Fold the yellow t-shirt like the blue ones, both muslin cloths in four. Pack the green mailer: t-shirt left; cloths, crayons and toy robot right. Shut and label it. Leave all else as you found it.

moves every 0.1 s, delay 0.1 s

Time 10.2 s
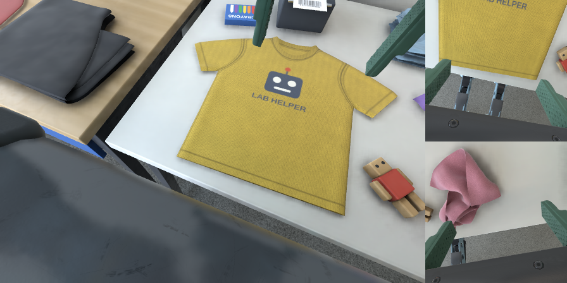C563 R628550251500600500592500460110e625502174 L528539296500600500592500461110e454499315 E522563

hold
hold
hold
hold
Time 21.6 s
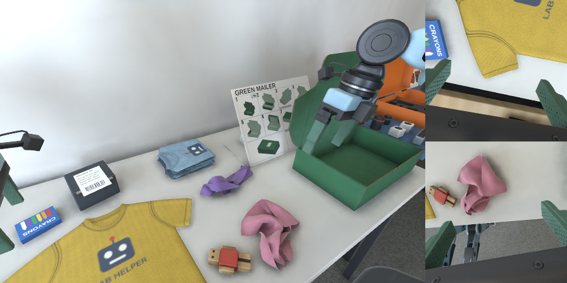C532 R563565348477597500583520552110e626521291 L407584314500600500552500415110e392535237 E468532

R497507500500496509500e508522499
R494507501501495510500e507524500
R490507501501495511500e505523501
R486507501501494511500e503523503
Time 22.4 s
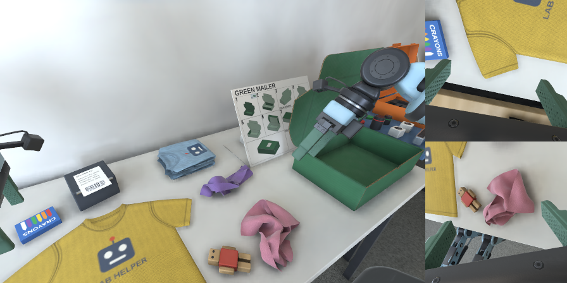C532 R552571348447585494560542568110e629544295 L407584314500600500552500415110e392535237 E468532

R471505498501491508500
R468503497501489508500e485521519
R466501496501488507500e484510518
R462497494502487506500e481506520
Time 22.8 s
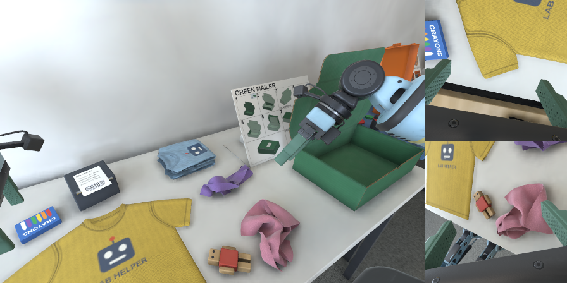C532 R541573348440579488546546576110e625552300 L407584314500600500552500415110e392535237 E468532

R463499492501488503500e479505521
R466501491500488501500e477504521
R467500490501488499500e475502521
R468499490502488497500e473497521 L500499500
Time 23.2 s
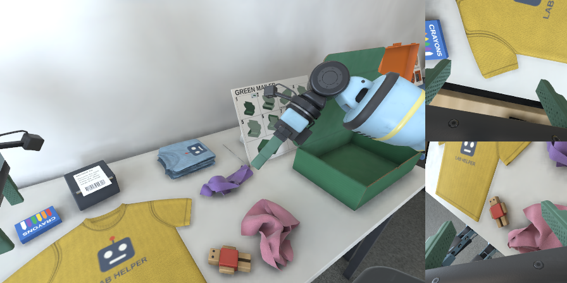C532 R524572344441577477529546584110e616555309 L407583314500600500552500415110e392535237 E468532

R470498489502488496500e472494520
R471496489503489495500e473489518
R473496490505489494500e472485517
R476495490506489493500e472482515
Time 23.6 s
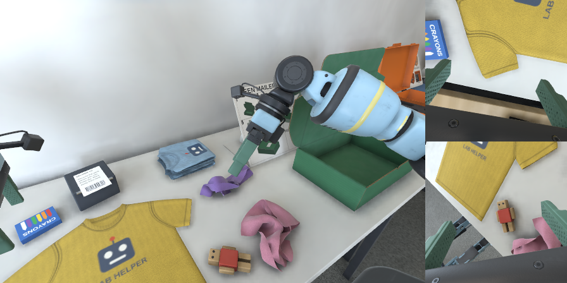C532 R511571339451582471516541590110e604552318 L407584314500600500552500415110e392535237 E468531

R479494491506490492500e472480513
R482494492506491492500e475478510
R484494493507492492500e476476508
R487492495507493492500e478475505 Le499499500
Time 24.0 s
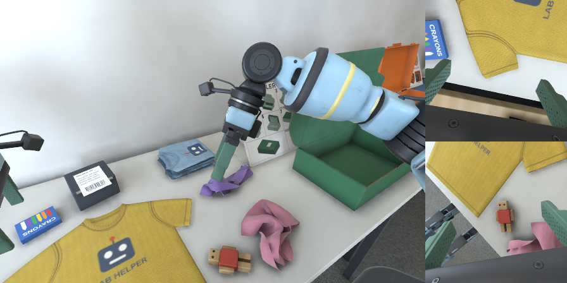C532 R502569336466590473507531595110e592544324 L407584314500600500552500415110e392535237 E468532

R489492496508494491500e479474503
R492493497508495491500e482475501
R494492498508496492500e482476500
R495491500507496493500e485476498
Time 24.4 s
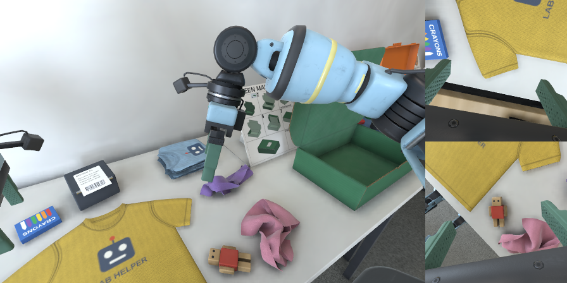C532 R498565334480596481502519598110e583533326 L407583314500600500552500415110e392535237 E468532

R496493500507497493500e487478497
R498493501507498493500e487481497
R499492501507498493500e490482496
R499493502506498494500e491484496
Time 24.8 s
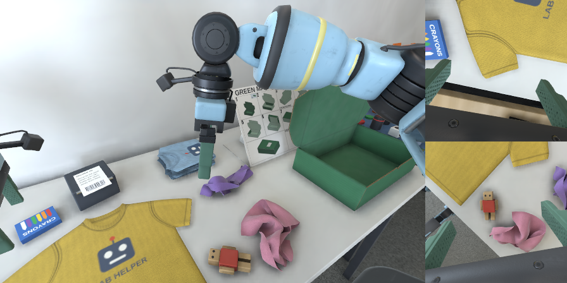C532 R496562334491599491499509600110e577523325 L407584314500600500552500415110e392535237 E468532

R500493502505499496500e493486496
R500495502504500496500e495488496
R501496501503500497500e494490497
R500496501502499498500e497492497
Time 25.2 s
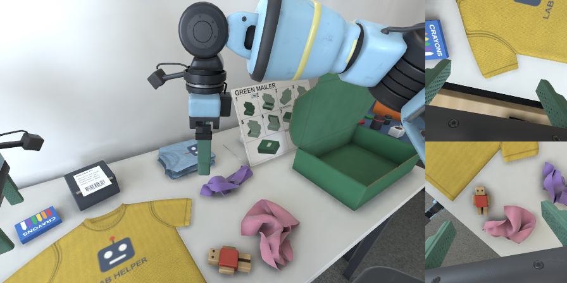C532 R496559335498600498498502600110e573517323 L407584314500600500552500415110e392535237 E468532

R500498501502499499500
R500499500501500499500
hold
hold
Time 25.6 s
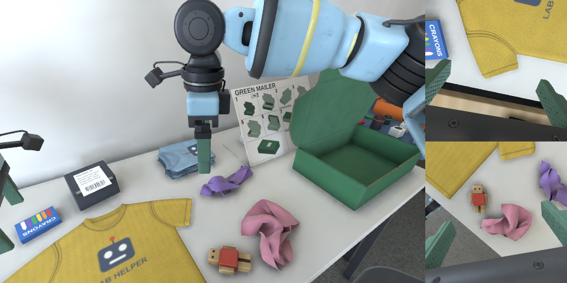C532 R496558335500600500498500600110e572515322 L407584314500600500552500415110e392535237 E468532

R500501501500500500496 L500500500500500500496
R497505503500499500500 L499503501
R493511505500497500494 L499506501500500500495
R488517506500495500500 L499510502
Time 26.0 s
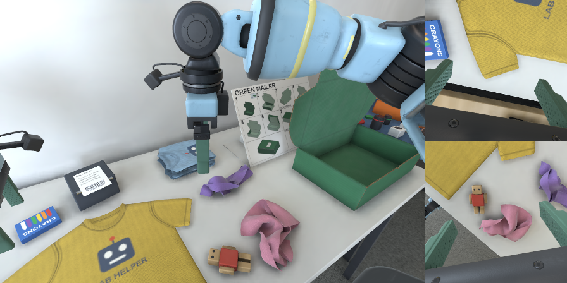C532 R495561336500600500496500600100e571516323 L407585314500600500552500415101e392535238 E468532

R485521508500494500492 L498512503499500500491
R483525511500493501500 L497514504
R481528512500493501492 L497515504500500500492
R479530512501492500500e478513505 L498516504
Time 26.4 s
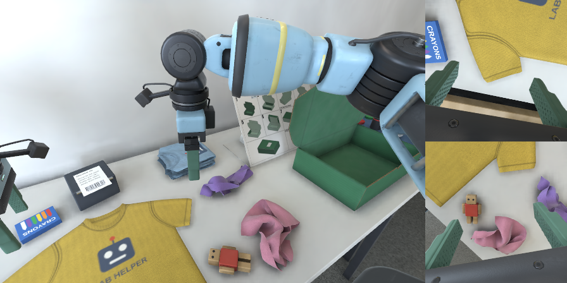C532 R488571341500600499486500599084e564521326 L406591315500600499552499415084e393539239 E468532

R479531512501491500491e478513504 L497517505500500500491
R479530513500491500500e478514503 L497517505
R479530514500492501491e477516503 L498517504500500501492
R479531513501492501500e477516502 L497516504
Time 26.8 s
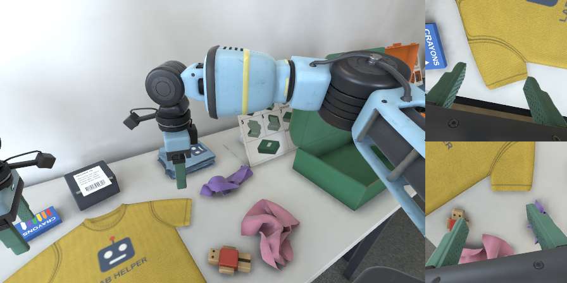C532 R480583346500600499474501597068e556525327 L405597317500600499552499414068e394542240 E468532

R479531512501492500492 L497517504500500500491
R479531513500492500500 L497517504
R479531513500491500491 L497517505501500500492
R479530513501491501500 L497517505
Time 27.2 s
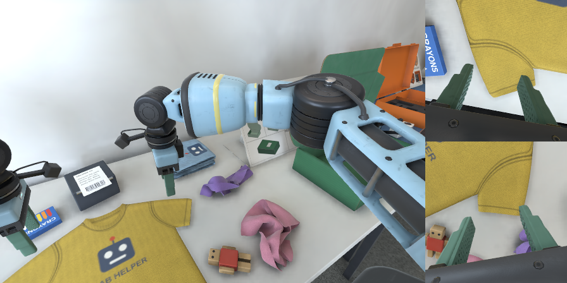C532 R471597351500600499463501593051e545534327 L404604319500600500552500414051e395546242 E468532

R479528512501492501494 L498516504500500500494e504506503
R482525511501493500500 L498514503e504504503
R485522510501494500497 L498512503500500500496
R488518508500496500500 L498509503
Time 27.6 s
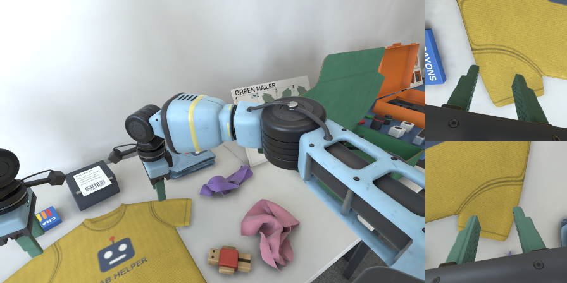C532 R462609356500600500452500588040e534543325 L403611321500600500552500415040e397549244 E468532

R491513506500497500500 L499507502
R495506503501498501500
R498502501 L500501500
R500500500500500500500
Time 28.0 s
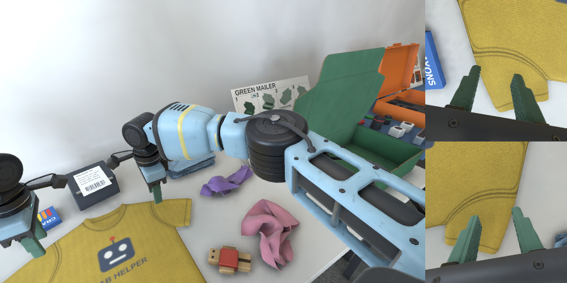C532 R459613359499600500448500586040e527547323 L402613321500600500552500414040e398550245 E468532

hold
hold
E503501
E519507
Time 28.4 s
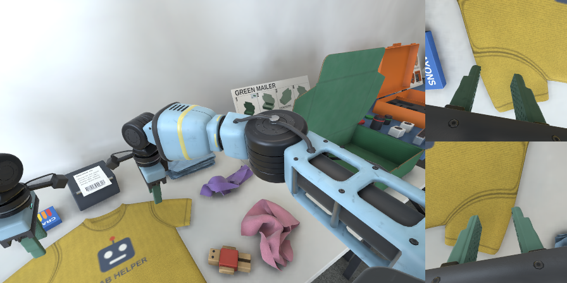C532 R459613358500600500448500586040e527547323 L403613321500600500552500414040e398550245 E468532

E548517
E579529
E599536
E599536
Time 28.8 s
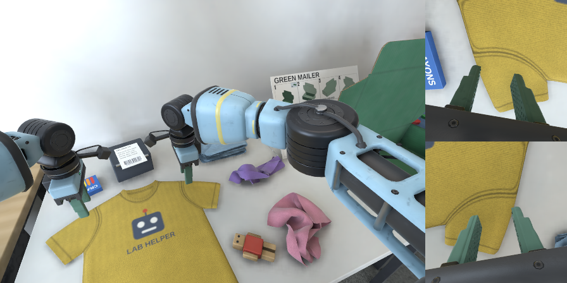C536 R488612365500600500468500595040e547546315 L425612341500600500532500405040e404549267 E481536

E578529
E546517
hold
hold
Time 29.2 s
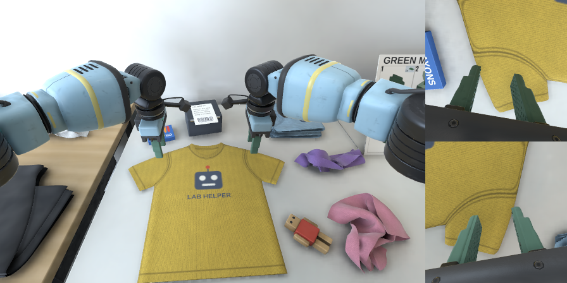C543 R533609362500600500500500600040e573543297 L466609360500600500500500400040e422546296 E500543

hold
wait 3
R500504500 L500504500
R500508500 L500508501
R500512500 L500512501
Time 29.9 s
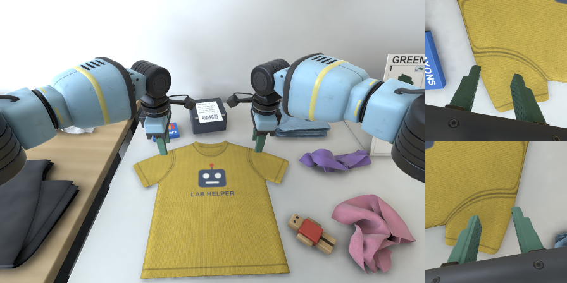C543 R534609362500600500501500600040e573543296 L466609360500600500500500400040e422546297 E500543

R500514500 L500514501
R500516500e497505500 L500516501
R500515500 L500515502
R500511500 L500513501
